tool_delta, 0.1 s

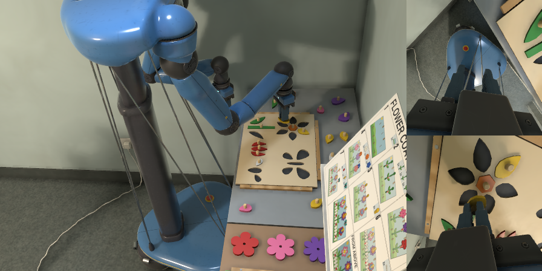R 198 1118 1359, 0 100 -1, 34 -1 -94, 11. L -45 1112 1444, 0 100 0, 54 0 -84, 35. Base. Camera 1185, -8 65 75, 99 13 0

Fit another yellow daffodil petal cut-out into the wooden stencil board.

R501486512501500507489 L500500500500500500500 B500500500
